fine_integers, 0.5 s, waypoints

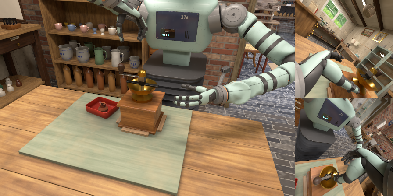R 448 -93 319, -1 0 -100, -60 80 0, 45, tips 12 11 104, 20 68 105, 5 68 105. L 476 84 165, -9 -100 -1, -100 9 -1, 81, tips 13 10 103, 18 -89 104, 4 -90 105. Base. Camera 1073 136 488, -83 -23 -51, -27 96 2
44794,-9343,31871,9882,-29756,19,4479,1242,1061,10431,1988,6800,10518,547,6799,10493,47637,8432,16498,11482,-12629,11490,8060,1267,1040,10295,1810,-8881,10399,371,-8958,10548,0,0,0

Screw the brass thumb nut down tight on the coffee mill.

done
